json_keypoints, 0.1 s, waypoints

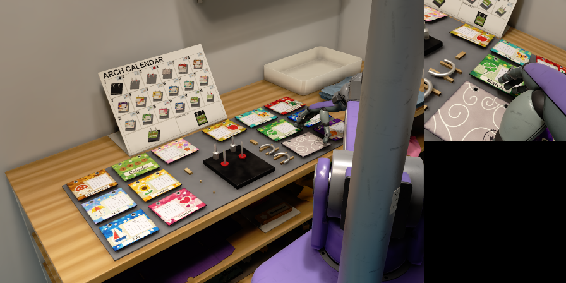R 558 -469 54, 4 36 -93, 100 -2 4, 93, tips 15 -16 119, 21 110 115, 4 111 119, -13 111 116, -28 107 94. Base. Camera -244 536 785, 69 -51 -51, -63 -78 -6
{"arm": {"points": [553.1, -511.9, 165.9, 501.6, -468.0, 51.8, 614.6, -470.5, 55.9], "thumb": [15.0, -15.6, 118.6], "index": [21.1, 109.9, 115.4], "middle": [4.0, 110.9, 119.2], "ring": [-12.6, 111.4, 116.2], "little": [-28.2, 107.3, 94.1]}, "base": [0.0, 0.0, 0.000]}

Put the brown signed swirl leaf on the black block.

{"arm": {"points": [555.0, -515.7, 136.0, 503.4, -471.9, 21.9, 616.4, -474.7, 25.8], "thumb": [15.2, -15.5, 119.0], "index": [21.2, 109.9, 115.4], "middle": [3.8, 110.6, 119.0], "ring": [-12.6, 111.2, 116.3]}, "base": [0.4, -0.2, 0.000]}
